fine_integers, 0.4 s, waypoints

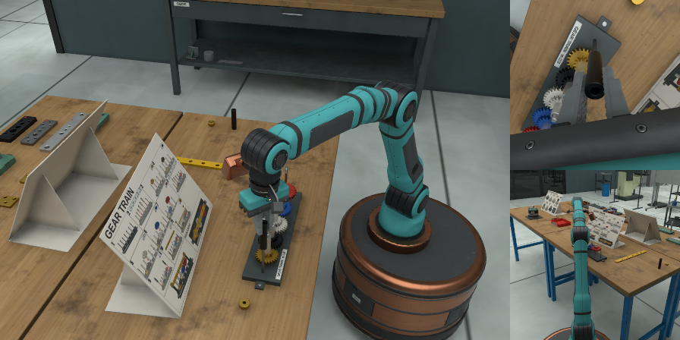R 550 668 1033, 0 0 -100, 76 65 0, 18. Base. Camera 450 1477 1818, 12 -79 -60, -99 -15 0
55049,66816,103262,-13146,-28527,-63,1828,0,0,0

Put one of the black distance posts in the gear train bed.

55081,66859,97581,-13036,-28574,-17,835,19,38,-7
